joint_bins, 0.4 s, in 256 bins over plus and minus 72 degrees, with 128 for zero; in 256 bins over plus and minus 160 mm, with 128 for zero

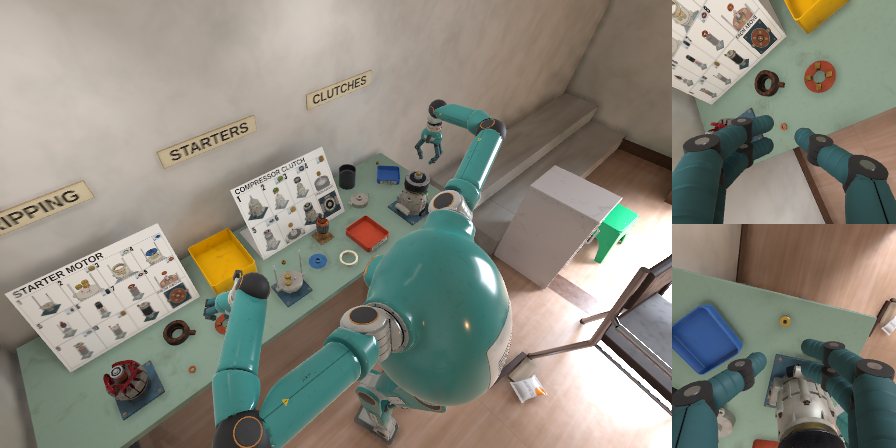R joints 77 116 -85 72 -61 76 -30, 318 -705 164, -1 1 -100, -100 -2 1, 31, tips 0 -25 145, 12 24 146, -12 23 146. L joints 87 111 -58 140 -105 73 -80, 436 361 242, 55 16 -82, -61 -59 -53, 19, tips 0 19 145, 12 -17 146, -12 -17 146. Torso joints 436. Base. Camera -79 554 1087, 39 -56 -73, -82 -58 0

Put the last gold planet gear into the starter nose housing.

117 119 118 128 136 106 125 63 128 128 128 128 128 128 128 128 128 128 128 128 128 128 128 128 38 128 128 128 128 128 128 128 128 128 128 128 128 128
